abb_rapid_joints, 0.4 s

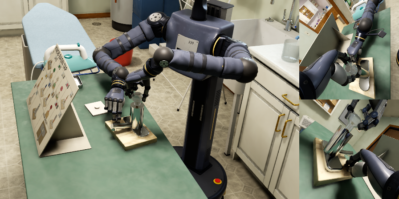R joints 59 27 -70 102 22 -43 46, 603 46 36, 42 32 -85, 67 53 52, 0, tips 16 48 122, 25 53 126, 6 52 126, -10 42 58, -22 42 53. L joints 104 40 -91 82 119 -68 -35, 574 126 171, 2 1 -100, -25 97 0, 39, tips 13 -16 124, 24 -70 125, 5 -70 124, -10 -42 56, -22 -41 51. Torso joints 629. Camera 1540 1026 919, -66 -57 -50, -68 73 6
T_ROB_R: MoveAbsJ [59.2,27.1,-69.9,101.9,21.5,-42.8,45.5], vmax, fine, tool0;
T_ROB_R: g_MoveTo 0.0;
T_ROB_R: Set_thumb [15.8,47.8,121.7];
T_ROB_R: Set_index [24.7,52.5,125.7];
T_ROB_R: Set_middle [6.1,51.9,126.5];
T_ROB_R: Set_ring [-10.4,42.3,57.8];
T_ROB_R: Set_little [-21.7,41.6,52.6];
T_ROB_L: MoveAbsJ [103.6,40.3,-91.0,82.4,119.0,-67.7,-35.3], vmax, fine, tool0;
T_ROB_L: g_MoveTo 38.9;
T_ROB_L: Set_thumb [13.4,-15.9,124.0];
T_ROB_L: Set_index [23.9,-69.8,125.0];
T_ROB_L: Set_middle [5.4,-69.6,124.4];
T_ROB_L: Set_ring [-10.5,-42.5,56.2];
T_ROB_L: Set_little [-21.9,-41.5,50.9];
Set_torso [629.4];

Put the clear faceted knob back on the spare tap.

T_ROB_R: MoveAbsJ [59.1,26.7,-70.6,100.6,22.4,-42.7,45.2], vmax, fine, tool0;
T_ROB_R: Set_thumb [16.1,48.7,121.7];
T_ROB_R: Set_index [22.9,47.2,123.6];
T_ROB_R: Set_middle [6.0,44.8,123.0];
T_ROB_R: Set_ring [-10.6,42.4,57.7];
T_ROB_R: Set_little [-21.6,41.4,53.0];
T_ROB_L: MoveAbsJ [103.1,39.6,-90.8,81.1,119.3,-69.2,-35.8], vmax, fine, tool0;
T_ROB_L: g_MoveTo 24.4;
T_ROB_L: Set_thumb [17.4,-51.9,114.1];
T_ROB_L: Set_index [21.9,-51.9,121.0];
T_ROB_L: Set_middle [5.5,-52.7,119.5];
T_ROB_L: Set_ring [-10.5,-43.5,55.2];
T_ROB_L: Set_little [-21.2,-41.5,51.0];
Set_torso [627.4];
